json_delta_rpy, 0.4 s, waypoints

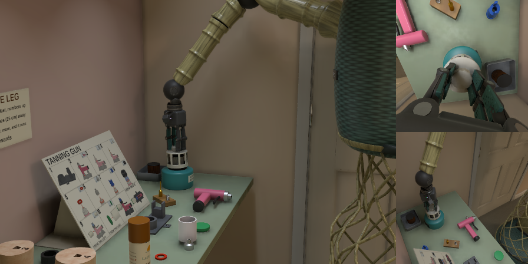R 740 -507 173, -4 2 -100, 77 -64 -4, 39. Camera 471 1517 658, 9 -97 -21, -100 -9 0

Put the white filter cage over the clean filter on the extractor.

{"arm": {"position": {"x": -4.0, "y": 2.2, "z": -3.2}, "rotation": {"roll": -1.1, "pitch": -2.0, "yaw": 0.1}, "grip": 0.26}}
